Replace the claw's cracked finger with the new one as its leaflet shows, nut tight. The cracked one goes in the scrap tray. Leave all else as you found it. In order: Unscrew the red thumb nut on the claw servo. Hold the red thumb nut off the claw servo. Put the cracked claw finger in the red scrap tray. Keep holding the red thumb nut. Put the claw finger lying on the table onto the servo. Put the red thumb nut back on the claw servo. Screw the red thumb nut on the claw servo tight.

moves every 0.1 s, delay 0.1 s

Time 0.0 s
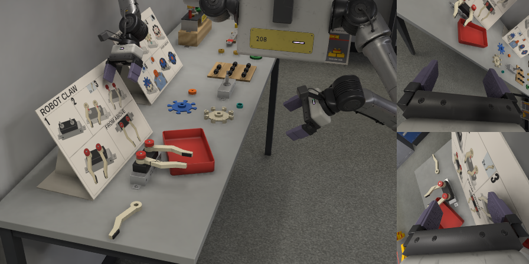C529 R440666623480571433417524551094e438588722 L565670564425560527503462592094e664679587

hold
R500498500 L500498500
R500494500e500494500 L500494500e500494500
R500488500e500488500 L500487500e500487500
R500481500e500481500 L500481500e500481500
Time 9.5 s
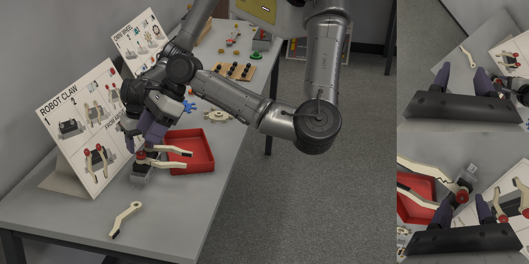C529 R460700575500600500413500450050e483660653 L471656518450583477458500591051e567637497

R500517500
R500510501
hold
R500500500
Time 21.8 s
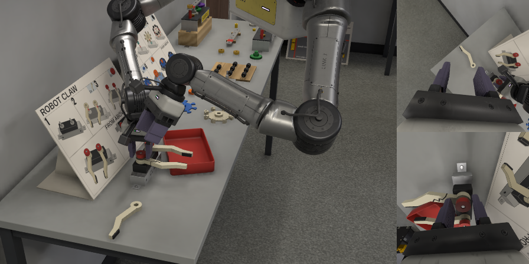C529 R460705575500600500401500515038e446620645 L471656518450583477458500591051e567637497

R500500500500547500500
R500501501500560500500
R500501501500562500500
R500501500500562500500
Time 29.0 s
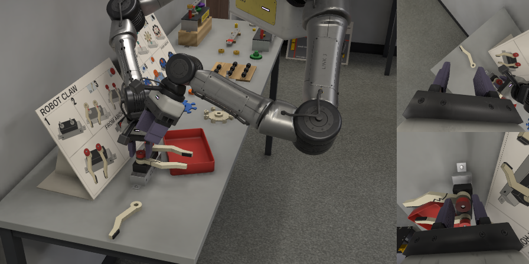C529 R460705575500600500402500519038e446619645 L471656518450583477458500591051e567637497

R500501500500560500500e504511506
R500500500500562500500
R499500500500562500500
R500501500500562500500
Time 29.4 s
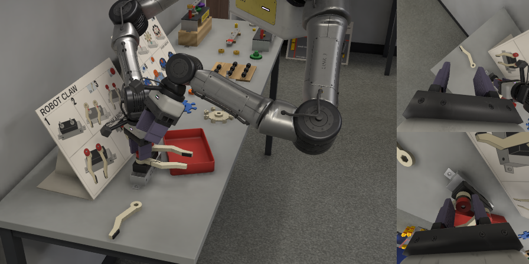C529 R460705575500600500448500585038e447623648 L471656518450583477458500591051e567637497

R500501500500563500500
R500500500500563500500
R500500501500562500500e507514506
R500500500500562500500
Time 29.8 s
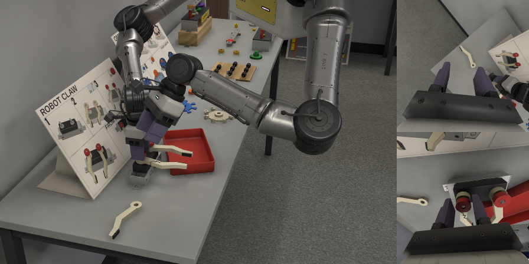C529 R460705575500600500533500594038e450630651 L471656518450583477458500591051e567637497

R500501500500562500500
R501501500500562500500
R501501500500562500500
R500500500500562500500e512515503
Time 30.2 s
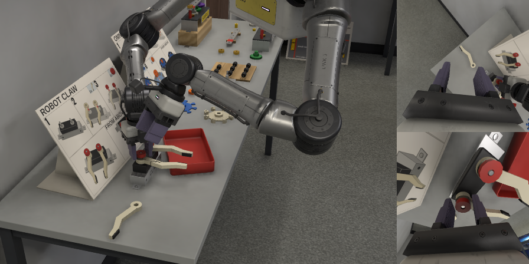C529 R460705575500600500594500534038e454637654 L471656518450583477458500591051e567637496

R500500500500562500500
R500500500500563500500
R501501500500563500500
R500501500500562500500e516516502
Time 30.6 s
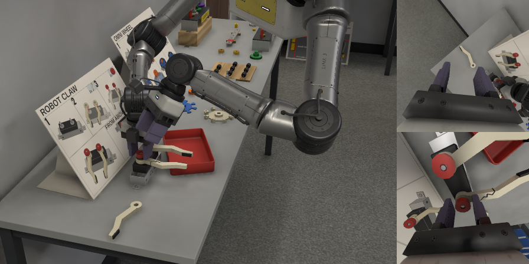C529 R460705575500600500586500449038e460643655 L471656518450583477458500591051e567637497

R499500500500562500500
R499500500500562500500
R501501500500562500500
R501501500500563500500e521516498
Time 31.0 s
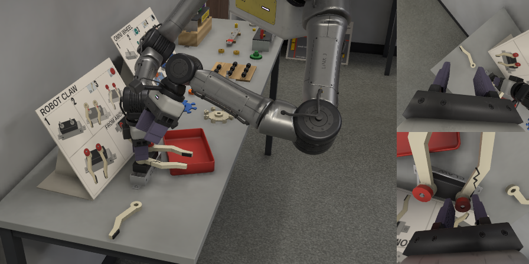C529 R460705575500600500515500401038e467650656 L471656518450583477458500591051e567637497

R500500500500562500500
R499500499500562501500
R501501500500562501500
R501501500500558500462e524513494
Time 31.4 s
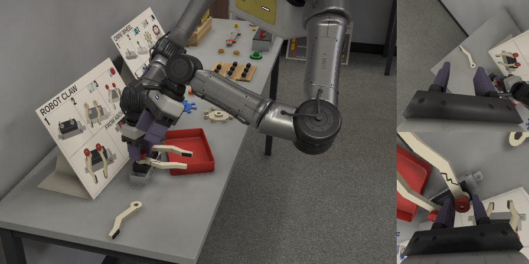C529 R460705575500600500433500426038e477657655 L471656518450583477458500591051e567637497

R500500500500538500500
hold
hold
R500500499500500500500
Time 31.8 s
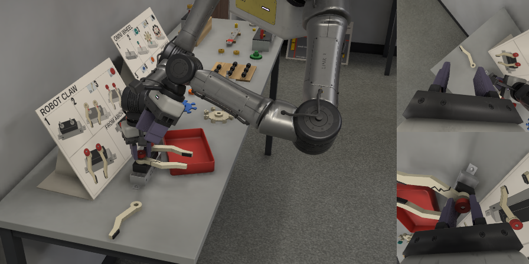C529 R460705575500600500407500463028e484661653 L471656519450583477458500591051e567637497

hold
R500500499500496500500
R500500499500475500500
R500499499500452500500
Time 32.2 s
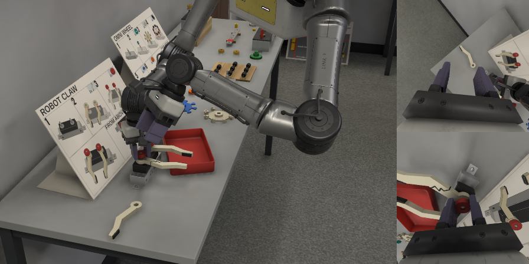C529 R460705575500600500409500459028e484661653 L471656519450583477458500591051e567637497

R500499499500440500500e472485506
R500499499500438500500
R500499499500437500500
R500499499500437500500
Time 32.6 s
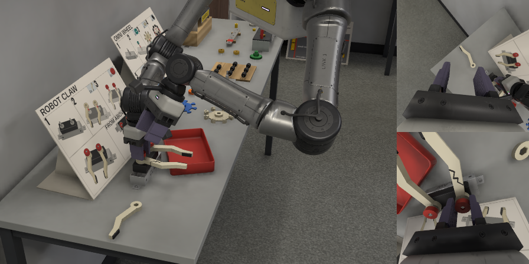C529 R460705575500600500470501405028e474655655 L471656519450583477458500591051e567637497

R500499499500438500500e477482502
R500499499499438500500
R500499500500438500500
R500498500500438500500
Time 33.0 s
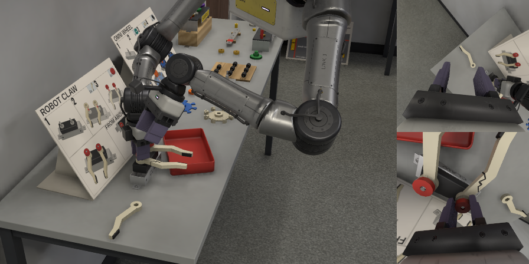C529 R460705575500600500555500417028e465649656 L471656519450583477458500591051e567637496

R500498500500438500500e482481498
R500498500500438500500
R500498500500438500500
R500498500500438500500
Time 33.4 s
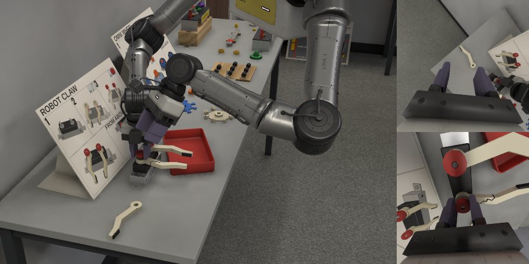C529 R460705575500600500599500489028e458641655 L471656518450583477458500591051e567637496

R500498500500437500500
R500498500500437500500e487480493
R500498500500438500500
R500497500500438500500
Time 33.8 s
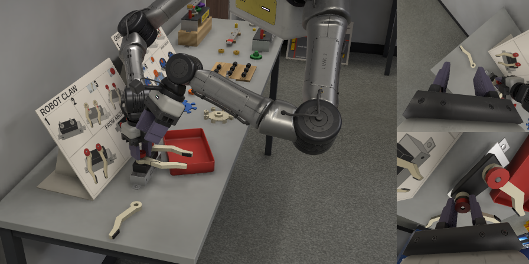C529 R460705575500600500571501571028e453635653 L471656518450583477458500591051e567637497

R500497500501438500500
R500497500501438500500
R500497500500437500500
R500497499500437500500
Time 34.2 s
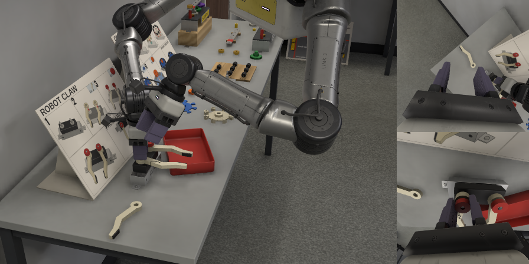C529 R460705575500600500491500600028e450628650 L471656518450583477458500591051e567637497

R500497499500438500500e492482490
R500497499500438500500
R500497499500438500500
R500497499500442500500
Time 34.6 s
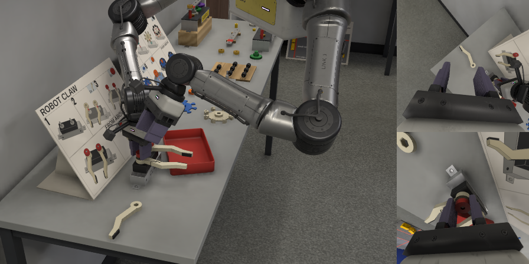C529 R460705575500600500417500555028e447622647 L471656519450583477458500591051e567637497

R500497499500462501500
R500497499500484500500
hold
hold
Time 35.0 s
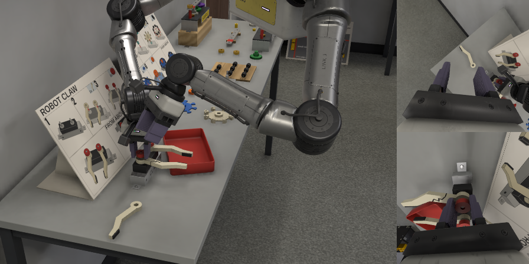C529 R460705575500600500401500514028e446619645 L471656519450583477458500591051e567637496

R500497499500501500510
hold
hold
R499498500500500500500
R499501502500503500500
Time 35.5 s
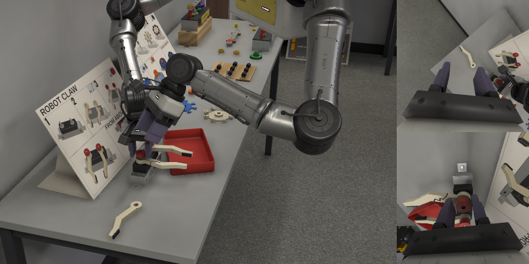C529 R460704574500600500401500514038e446618645 L471656518450583477458500591051e567637497

R500501501500522500500
R500501500500542500500
R500501500500553500500e503509505
R500501501500555500500
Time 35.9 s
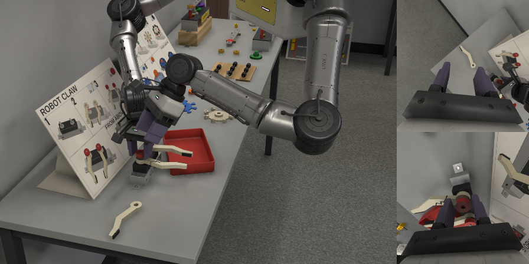C529 R460704575500600500409500542038e446620646 L471656518450583477458500591051e567637497

R500500500500555500500
R500500500500555500500
R500501500500555500500
R500501500500555500500
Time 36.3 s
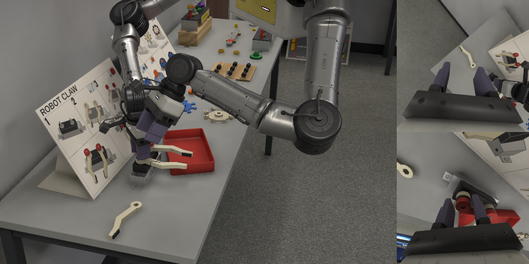C529 R460704575500600500465501594038e448625649 L471656518450583477458500591051e567637497

R500501500500555500500
R500500500500556500500e507512505
R500500500501556500500
R500500500500555500500
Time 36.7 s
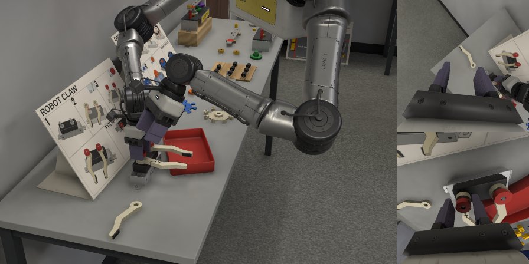C529 R460705575500600500542500591038e451631652 L471656518450583477458500591051e567637497

R501501500500554500500
R500501500500555500500
R500501499500555500500e509513503
R500501500500551500462
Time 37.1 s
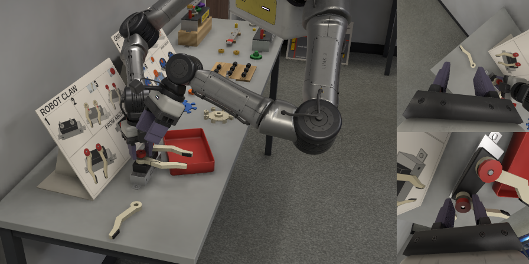C529 R460705575500600500594500535038e455637654 L471656519450583477458500591051e567637497

R500500500500533500500
hold
R500500500500502500500
hold
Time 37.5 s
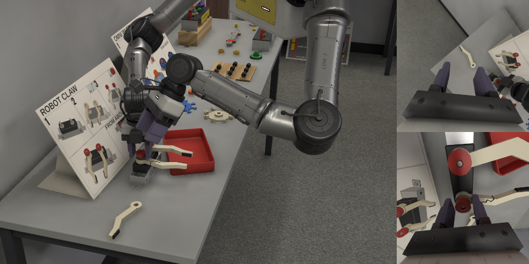C529 R460705575500600500599500486034e457640654 L471656518450583477458500591051e567637497

hold
R500500500500496500500
R500500500500478500500
R500500500500458500500
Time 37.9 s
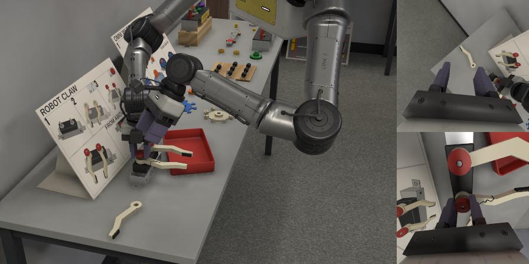C529 R460705575500600500599500488028e457640654 L471656518450583477458500591051e567637497

R500499500500447500500
R500499500500445500500
R499499500500445500500e489483495
R499499500500445501500
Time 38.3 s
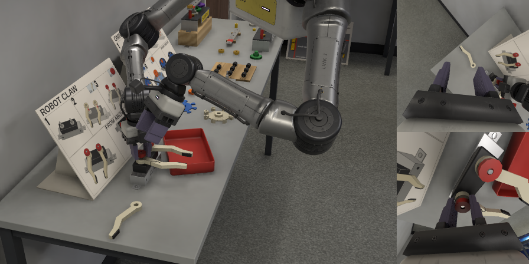C529 R460705575500600500586500552028e454636653 L471656518450583477458500591051e567637497

R499499500500445501500
R499498500500445500500
R499498500500445500500
R499498500500445500500
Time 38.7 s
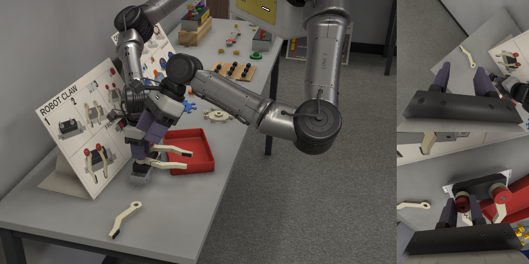C529 R460705575500600500524500597028e450630651 L471656518450583477458500591051e567637497

R499498499500445500500e492483493
R499498499499445500500
R499498499499445500500
R499497499499445500500
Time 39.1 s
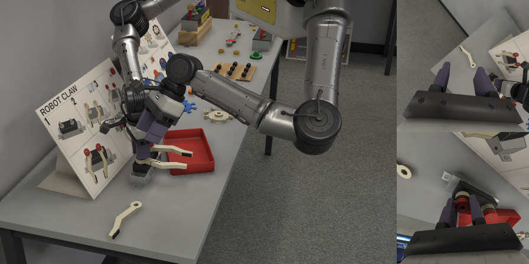C529 R460705575500600500449500586028e447624648 L471656519450583477458500591051e567637497

R499498499500445500500
R500499499500448500500
R500500499500466500500
hold
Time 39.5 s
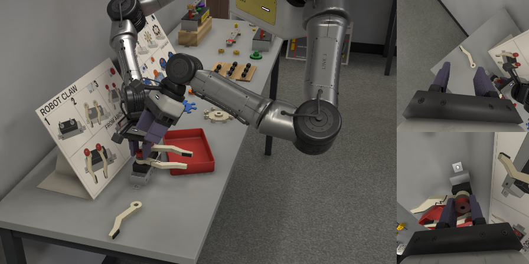C529 R460704575500600500403500526028e446619645 L471656519450583477458500591051e567637496

hold
hold
R500490499 L499506510500505499496
R499478500e492484503 L498513521500511498500
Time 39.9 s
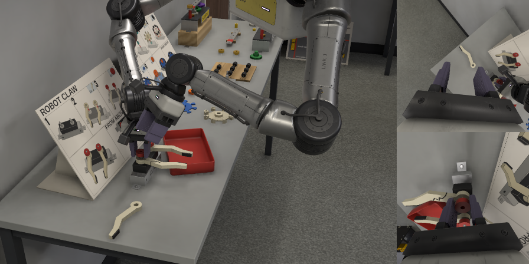C529 R460704575500600500401500514028e446619645 L471656519450583477458500591051e567637496

R497465503498501502500 L497521534501516498500
R493459509497503504500 L497526541501520498500
R487459521495506507500 L497529545501522498500
R480462531492509510500 L497528546501523499500
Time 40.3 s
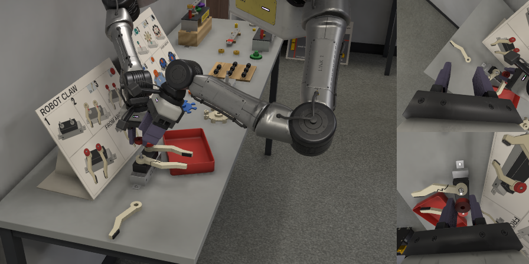C529 R459692576497600498401498516028e441610649 L470663531449585488477500597047e565640499

R476464536490510512500 L497528546502523500500
R476464537489510513500 L498528547502523501500
R477464536488510512500 L498528545501523502500
R476464536488511512500 L497528545501523504500
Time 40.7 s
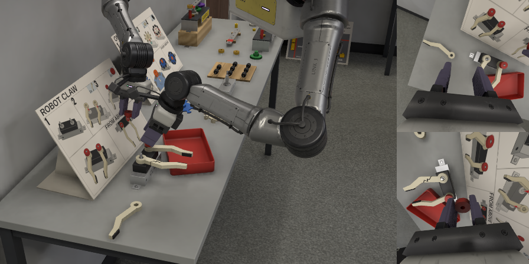C529 R450676590480597486406485530028e435600668 L469675550448585506510499599047e562645505

R476464536488510511500 L496529544501522505500
R478466534488509510500 L497530541501519505500
R481471528489508509500 L496532530501514503500
R486479521492506507500 L496532518500508502500
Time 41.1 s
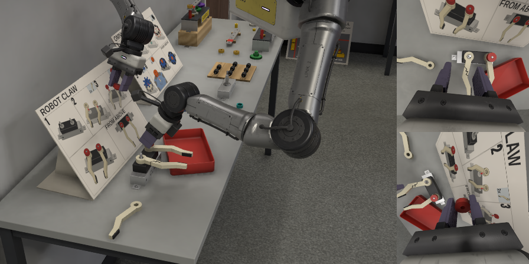C529 R441661604463589473414478546028e435594691 L467687568448582523540500592047e559650511

R493489511 L497522507500503501500
R498497503499501501500 L499511502
L499504499
hold
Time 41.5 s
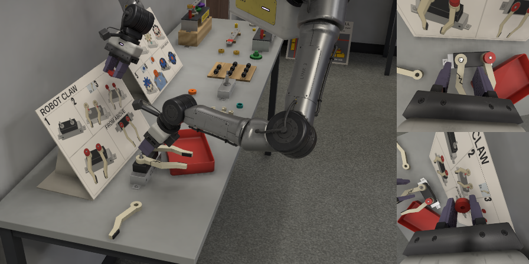C529 R437656610456584469418476552028e437592700 L466697573448581527546500589047e558653515

hold
R500500501
hold
hold
L501511500500499500500
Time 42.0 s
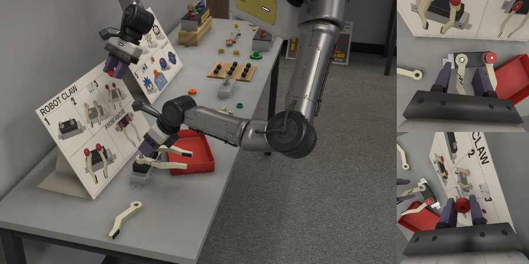C529 R437656610456584469418476552028e437592700 L466697572448581527546500589047e558653515

L501521500500497500500
R500500500 L502526501500497500500
L500521501
L500513500
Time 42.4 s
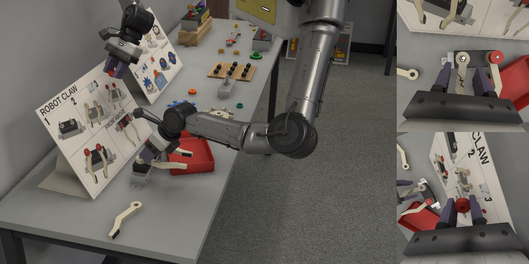C529 R437656610456584469418476552028e437592700 L467704573447581526544500590047e559655518

hold
hold
L500500500500500500460
L500500500500500500460
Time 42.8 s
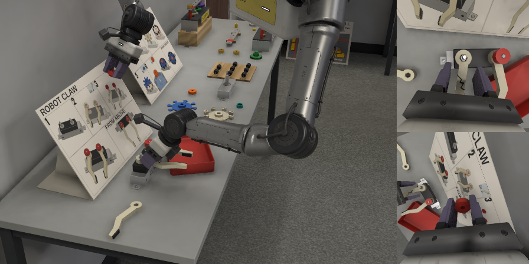C529 R437656610456584469418476552028e437592700 L467707573447581526544500590047e560656519

L500500500500500500460
L500500500500500500460
L500500500500500500464
hold
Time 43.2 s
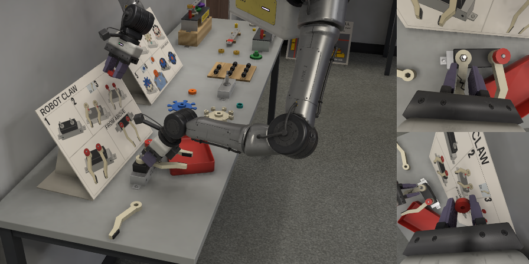C529 R437656610456584469418476552028e437592700 L467707573447581526544500590022e560656519

hold
hold
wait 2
L499492500499500498500
L499484500498500496500
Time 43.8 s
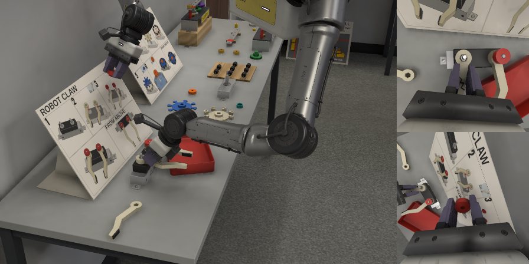C529 R437656610456584469418476552028e437592700 L467707573447581525544500590016e560656519

L499475500498500497500
L500471502499501498500e493491491
L506469512499505499500e492491492
L512471525499510499500e490494496
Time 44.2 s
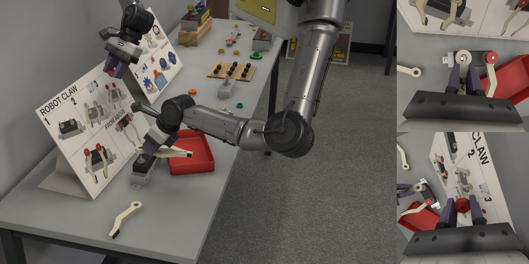C529 R437656610456584469418476552028e437592700 L467697573451584524544500590016e557654517

L518482541499515498500
L521493551500519498500
L523499554500521499500
L524500555500521499500
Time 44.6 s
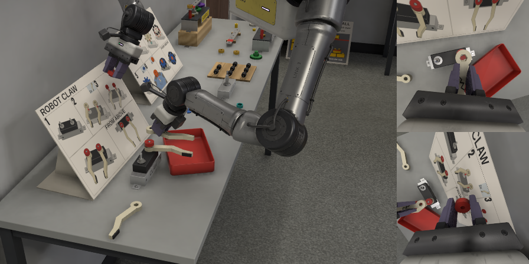C529 R437656610456584469418476552028e437592700 L474690590459585533563500577016e553653518

L524502554501521500500
L522505553501520501500
L520518545502518501500
L516530536502514501500
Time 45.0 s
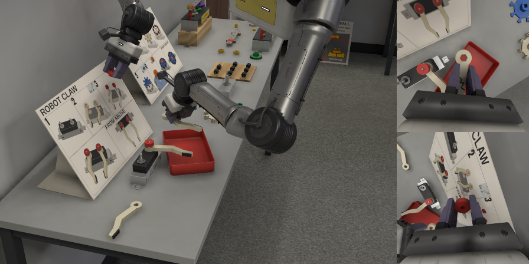C529 R437656610456584469418476552028e437592700 L483692612469584544583501556016e547656525

L510535521501508500500
L504530508500503500500
L501517500
L500506499
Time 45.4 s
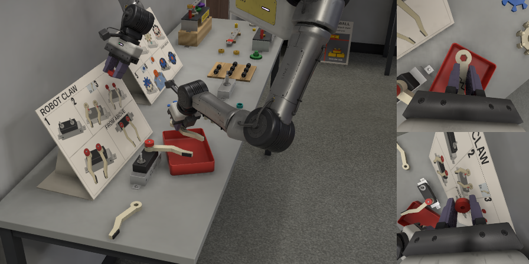C529 R437656610456584469418476552028e437592700 L487705620474584548588500547016e547659532

hold
hold
L500511500
L500522500
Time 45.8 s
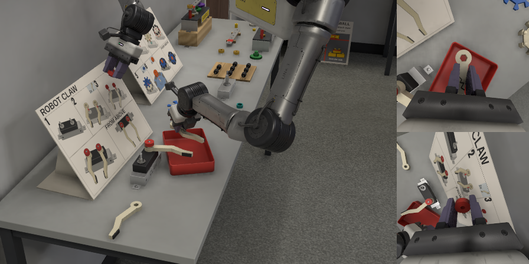C529 R437656610456584469418476552028e437592700 L487706620474584548588500547016e548659532

L501531500
L500532500
L500527499
L500518500500500500518
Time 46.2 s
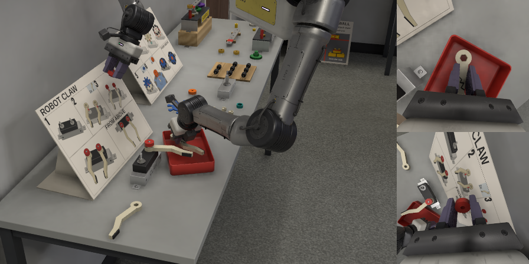C529 R437656610456584469418476552028e437592700 L487718620474584548588500547016e549661535

L500509500e498499501
hold
L499500499
hold
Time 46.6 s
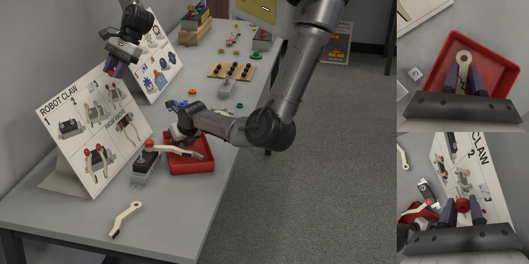C529 R437656610456584469418476552028e437592700 L487721620474584548588500547029e549661537

hold
hold
hold
L500486500
L500470500
